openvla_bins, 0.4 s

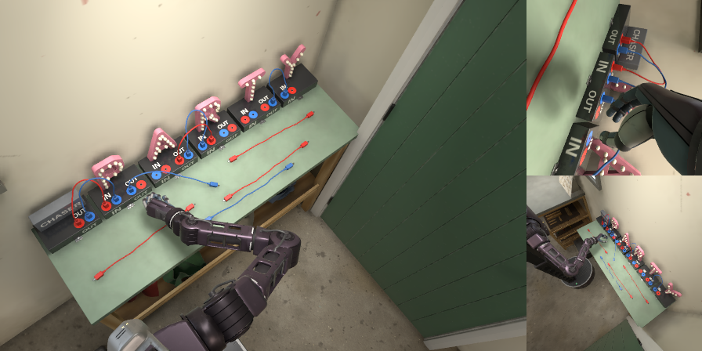R -325 71 1421, -16 -54 83, -98 -1 -19, 22, tips 13 22 104, 20 57 105, 6 56 105, -8 34 56, -18 33 50. Base. Camera 2285, 11 -41 -90

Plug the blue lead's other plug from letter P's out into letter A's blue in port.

152 124 130 92 144 171 70 128 128 128 128 128 128 128 128 128 128 128 128 128 128 128 128 128 128
